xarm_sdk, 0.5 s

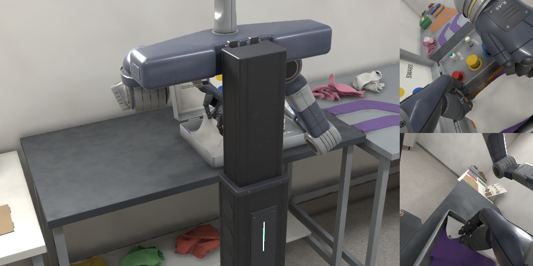R 303 -149 86, 2 20 -98, 8 98 20, 0, tips 15 36 126, 26 48 125, 5 50 127, -10 43 56, -22 42 51. L 462 -168 91, 1 19 -98, 8 98 19, 0, tips 17 -40 123, 23 -52 124, 3 -46 124, -10 -43 56, -22 -42 51. Base. Camera -1145 629 924, 81 -38 -45, -44 -90 -3
right.set_servo_cartesian([303.1, -148.6, 86.1, 168.6, 0.1, 175.3])
right.set_gripper_position(0)
right.move_thumb(15.4, 35.6, 125.8)
right.move_index(25.6, 47.9, 125.0)
right.move_middle(5.5, 49.6, 126.9)
right.move_ring(-9.9, 42.6, 56.0)
right.move_little(-21.7, 41.6, 51.1)
left.set_servo_cartesian([461.6, -167.6, 91.3, 169.0, -0.3, 175.3])
left.set_gripper_position(0)
left.move_thumb(16.6, -39.7, 122.9)
left.move_index(23.4, -52.5, 123.8)
left.move_middle(2.6, -45.7, 124.4)
left.move_ring(-10.4, -43.1, 55.8)
left.move_little(-22.1, -42.0, 51.0)
base.move(0.0, 0.0, 0.0)

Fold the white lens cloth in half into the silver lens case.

right.set_servo_cartesian([302.9, -161.2, 69.1, 165.6, 0.3, 174.7])
right.move_thumb(16.9, 59.9, 117.1)
right.move_index(21.1, 38.6, 121.2)
right.move_middle(4.7, 38.3, 120.7)
right.move_ring(-10.4, 42.1, 56.5)
right.move_little(-21.3, 41.6, 51.2)
left.set_servo_cartesian([461.3, -182.9, 73.6, 165.9, -0.2, 174.6])
left.move_thumb(16.7, -53.4, 117.0)
left.move_index(22.3, -47.6, 121.8)
left.move_middle(5.2, -39.2, 120.0)
left.move_ring(-10.6, -43.4, 55.5)
left.move_little(-21.4, -41.3, 50.7)
base.move(0.0, 0.1, 0.0)
